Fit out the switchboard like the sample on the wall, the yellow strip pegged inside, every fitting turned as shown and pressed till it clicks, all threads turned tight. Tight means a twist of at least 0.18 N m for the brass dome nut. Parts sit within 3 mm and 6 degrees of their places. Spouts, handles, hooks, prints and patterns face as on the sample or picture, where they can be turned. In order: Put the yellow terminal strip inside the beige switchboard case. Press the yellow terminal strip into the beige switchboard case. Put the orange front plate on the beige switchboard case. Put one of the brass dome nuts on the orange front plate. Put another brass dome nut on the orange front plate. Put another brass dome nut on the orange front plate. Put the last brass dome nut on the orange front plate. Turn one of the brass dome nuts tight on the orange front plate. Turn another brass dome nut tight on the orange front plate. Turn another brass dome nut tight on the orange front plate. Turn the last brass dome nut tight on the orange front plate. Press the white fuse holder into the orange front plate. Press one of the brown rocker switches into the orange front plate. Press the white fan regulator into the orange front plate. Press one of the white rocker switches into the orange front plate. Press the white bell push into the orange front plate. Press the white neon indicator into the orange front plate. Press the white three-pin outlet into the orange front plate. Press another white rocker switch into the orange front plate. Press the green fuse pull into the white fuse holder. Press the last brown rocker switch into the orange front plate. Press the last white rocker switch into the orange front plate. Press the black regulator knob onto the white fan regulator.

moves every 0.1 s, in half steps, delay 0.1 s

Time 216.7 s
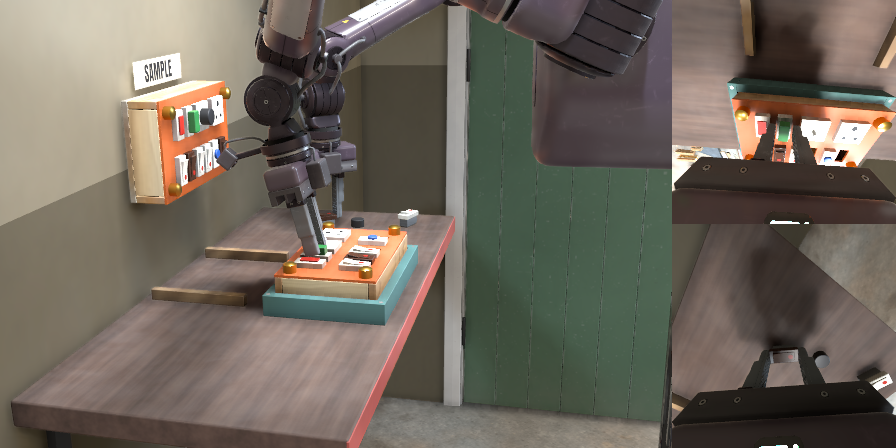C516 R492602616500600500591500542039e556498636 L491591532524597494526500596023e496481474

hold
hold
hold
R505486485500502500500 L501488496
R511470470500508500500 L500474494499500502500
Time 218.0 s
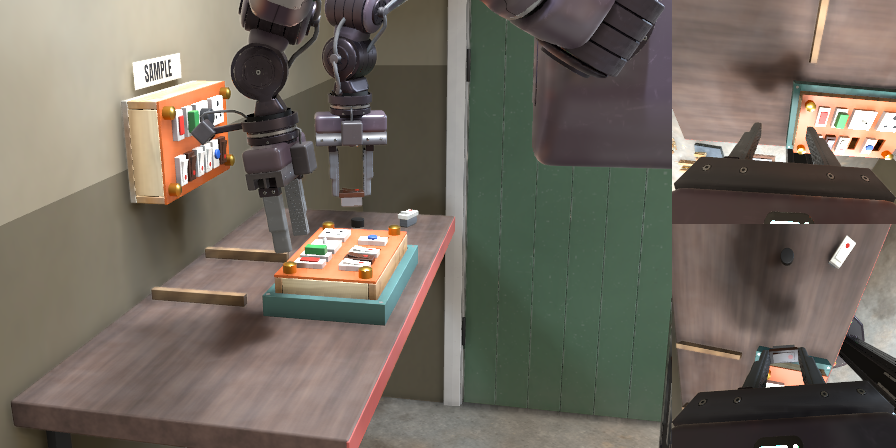C516 R505583578499600501600501500039e552488631 L483579504513599497526499596063e499477446

R538500403500532500500e448500451 L473500388500500513500e540516408
R531502417500528500500e455484447 L474498392503500511500
R522508442498520499500e467486457 L478498406503500509500e543530421
R512512466498512499500 L482500420502500509500e536536436
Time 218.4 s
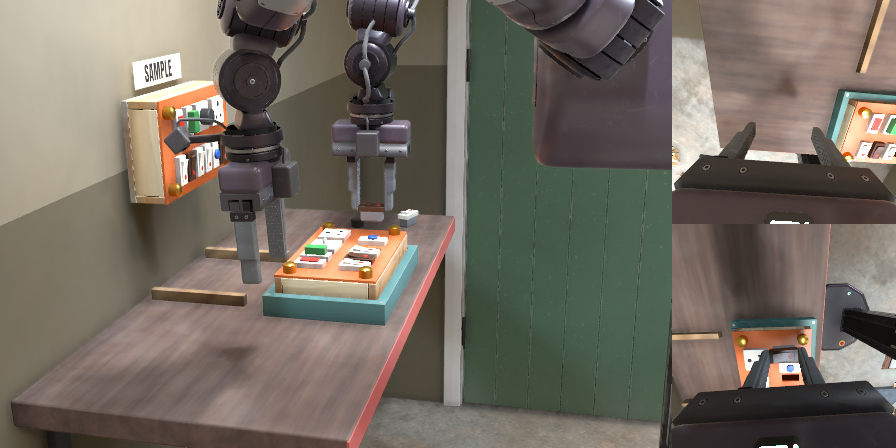C516 R512583558500600501597501478039e541486620 L477579480504600500526499596079e509481423

R506510487 L487500446500500506500e524526463
L492498470499500504500
L499498489
L502498499
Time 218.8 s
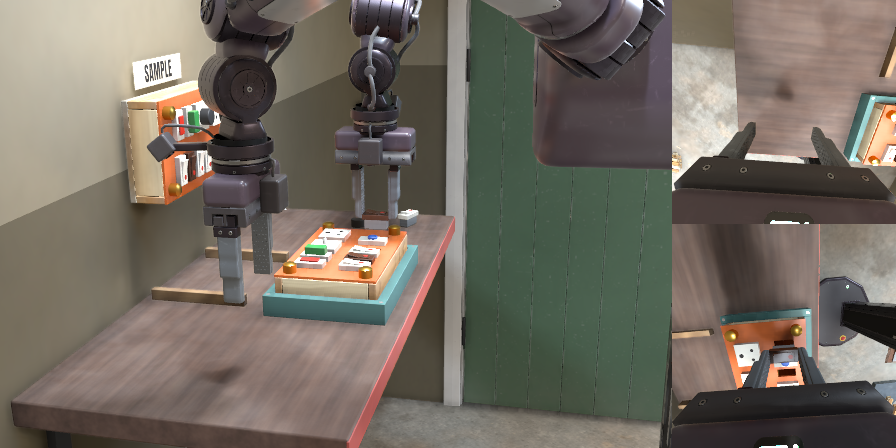C516 R513585555500600500597500474039e539486617 L474580469500600501526499596079e515487412

R504498499
hold
hold
hold
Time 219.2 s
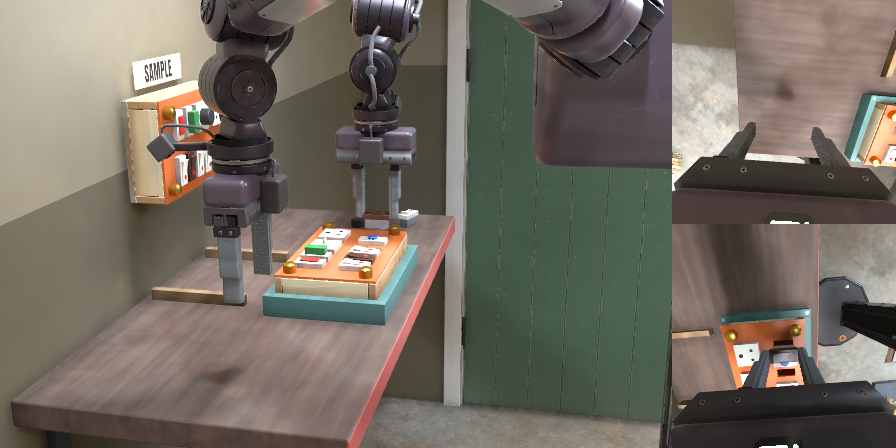C516 R513585554500600500597500474039e539486617 L474580468500600500526500596079e516487412

R503500505
R502500507 L503496505
hold
hold
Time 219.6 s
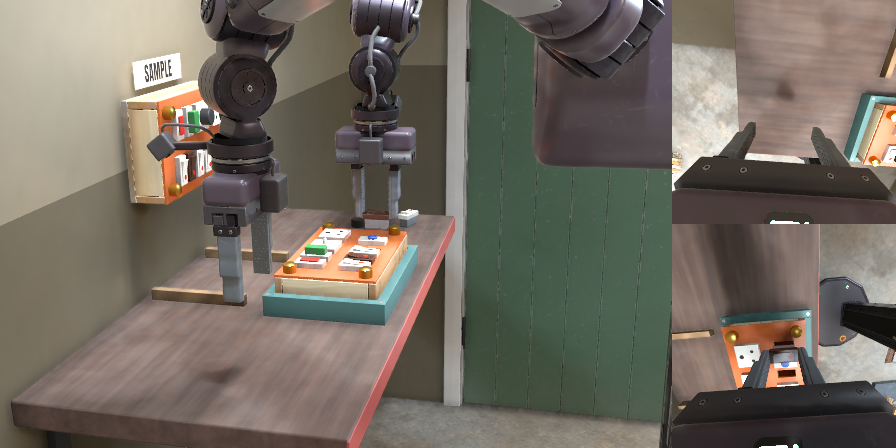C516 R513585555500600500597500474039e539486617 L474579469500600500526500596079e516487412

hold
R502504501500502500500
R502508501
R502512501
R502514501
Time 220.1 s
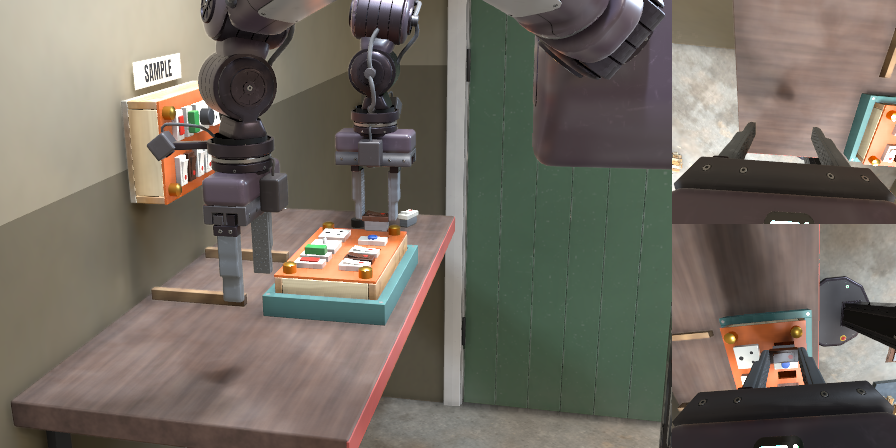C516 R513586555500600500596500473039e538487617 L474579469500600500526500596079e515487412

R504514501
R504512501
R504508501
R502506501
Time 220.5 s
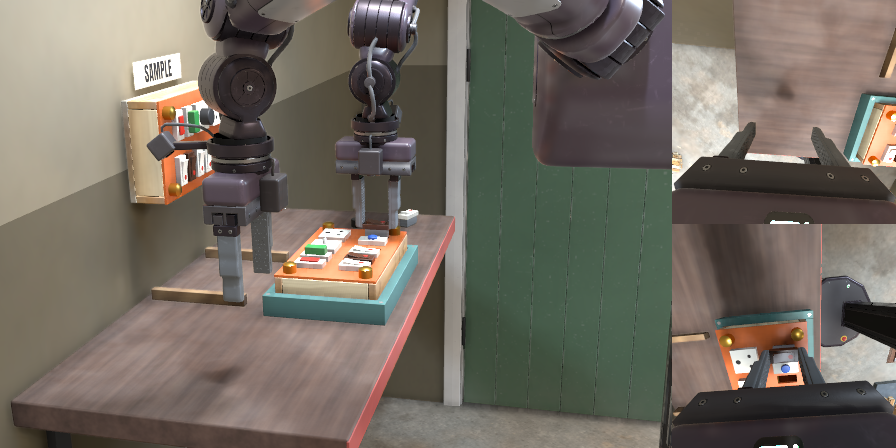C516 R513589555500600500596500473039e537488617 L474579469500600500526500596079e515487412

hold
hold
R502504501
R502508501
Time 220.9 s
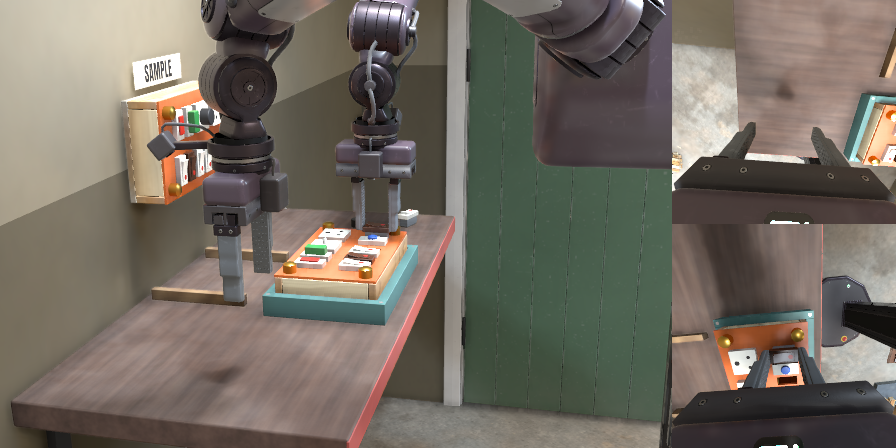C516 R513590555500600500596500473039e537489617 L474579469500600500526500596079e515487412

R504516501
R504522501
R504526501
R504530501
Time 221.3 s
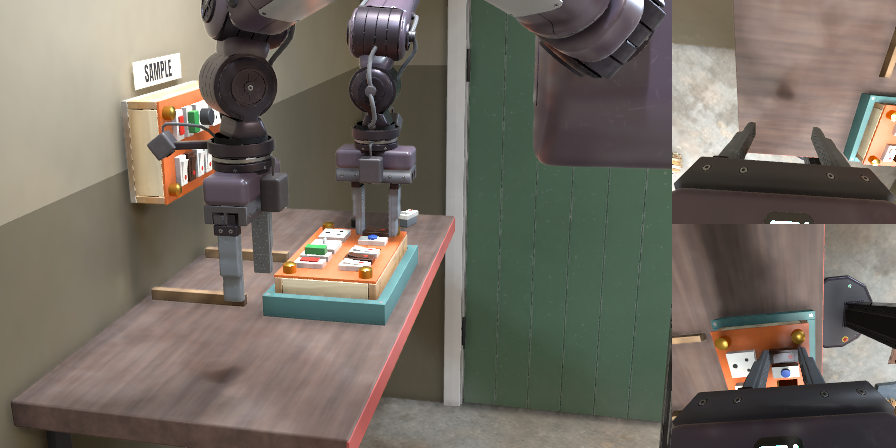C516 R513592555500600501596500474039e537490617 L474579469500600500526500596079e515487412

R503528503
R503530503500500500500 L499500502
hold
hold
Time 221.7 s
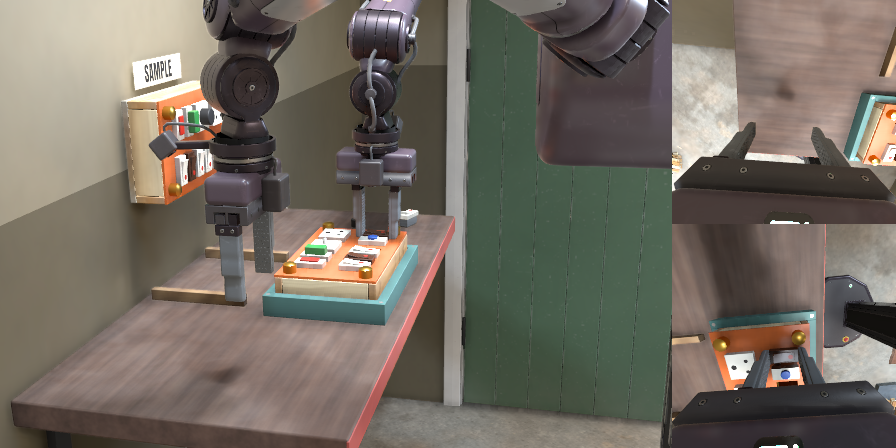C516 R513593555499600501596501474039e536491617 L474579469500600500526500596079e515487412

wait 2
R503516503
R503504503500500500510
R504502501
R504500501
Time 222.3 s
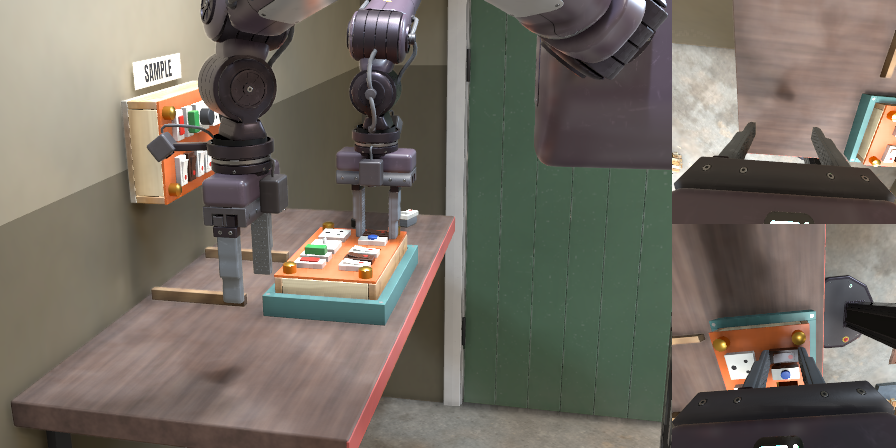C516 R513593555500600501596501474039e536491617 L474580469500600500526500596079e515487412

hold
hold
R502500501
hold
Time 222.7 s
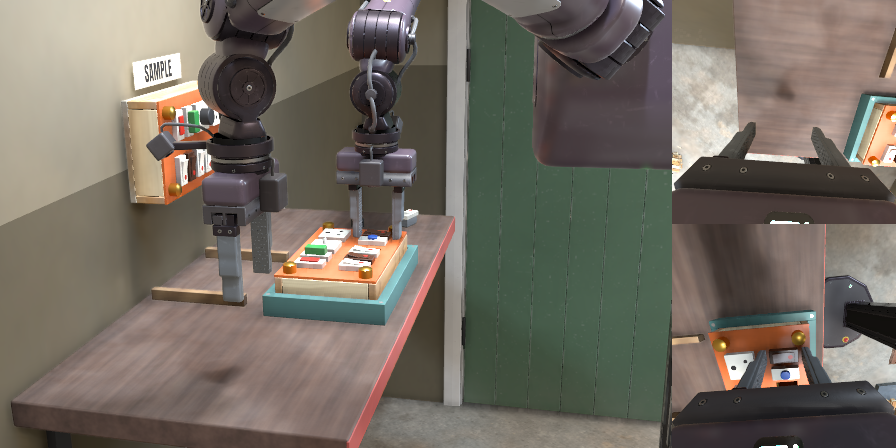C516 R513593555500600501596501474049e536491617 L474579469500600500526500596079e515487412

hold
R503488503e503486497
R505476506e509482505
R507466517500492500500e520482518
R511464534500480500505e533478531
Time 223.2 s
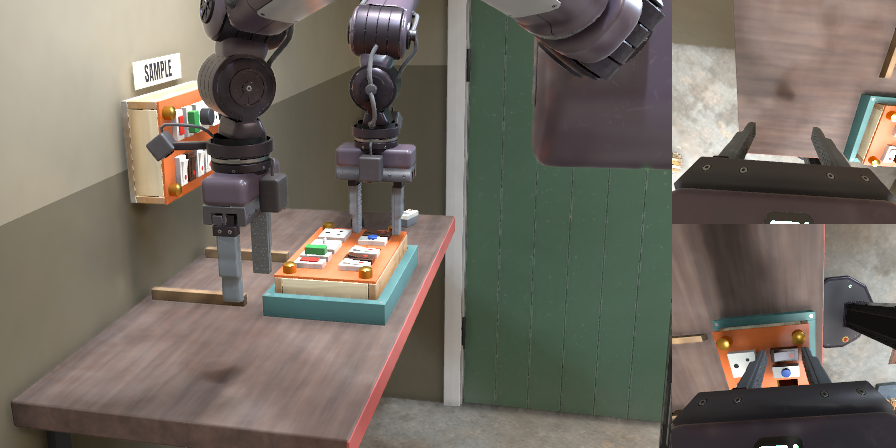C516 R513590555499600501596501473049e537489617 L474579469500600500526500596079e515487412

R517476561500466500500e549482546
R525492583500454500500e564490559
R529498598500446500500e579498565
R530500607500440500500e589506564
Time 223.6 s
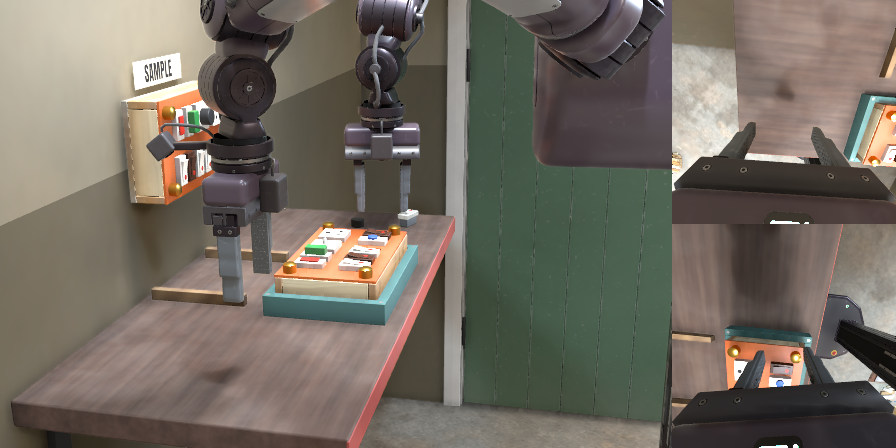C516 R516585568499600500600501498054e548485627 L474579469500600500526500596079e515487412

R531500612500436500500e597510558
R531502612500436500500e600516551
R532512610500436500500
R530524607502438501500e588550535
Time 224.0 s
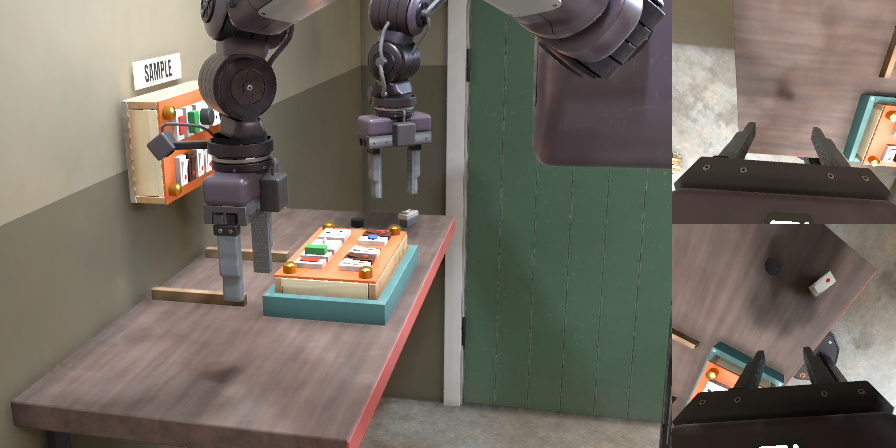C516 R523586592499600499590501543054e571487641 L474579469500600500526500596079e515487412

R528536596502444499500e575556529
R524544580502452499500e554554516
R516536557502466501500e537542509
R511522534502480501500e520528504
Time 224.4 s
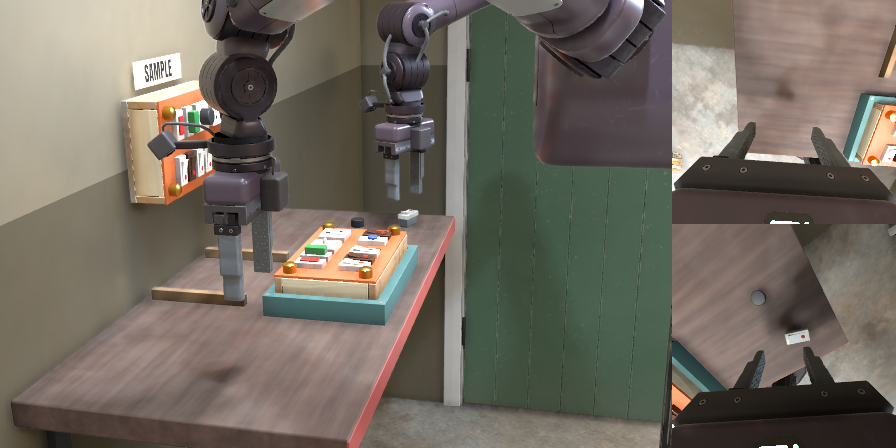C516 R529593613500600499565500576054e589499647 L474579469500600500526500596079e515487412

R506510514
R502502501500498500500
R501498498
hold
